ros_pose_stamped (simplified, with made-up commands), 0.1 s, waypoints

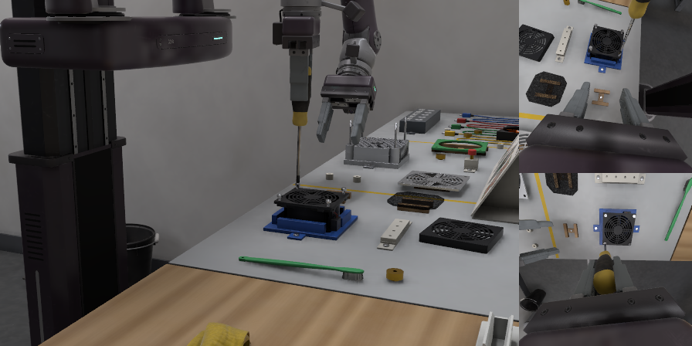R 346 -11 1035, 0 0 -100, 20 -98 0, 30. L 372 127 942, 1 -67 -74, -100 0 -1, 55. Base. Camera 731 -1068 1163, -39 89 -23, 92 40 0
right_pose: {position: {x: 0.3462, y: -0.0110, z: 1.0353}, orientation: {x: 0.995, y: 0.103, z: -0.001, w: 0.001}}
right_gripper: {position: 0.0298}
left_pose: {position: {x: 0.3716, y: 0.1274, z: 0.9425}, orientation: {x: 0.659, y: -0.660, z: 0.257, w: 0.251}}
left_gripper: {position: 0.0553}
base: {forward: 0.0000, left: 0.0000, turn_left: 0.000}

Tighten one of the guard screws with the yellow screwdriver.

right_pose: {position: {x: 0.3447, y: -0.0118, z: 1.0325}, orientation: {x: 0.990, y: -0.143, z: -0.003, w: 0.001}}
right_gripper: {position: 0.0000}
left_pose: {position: {x: 0.3711, y: 0.1267, z: 0.9420}, orientation: {x: 0.661, y: -0.660, z: 0.254, w: 0.249}}
base: {forward: 0.0000, left: -0.0001, turn_left: 0.000}
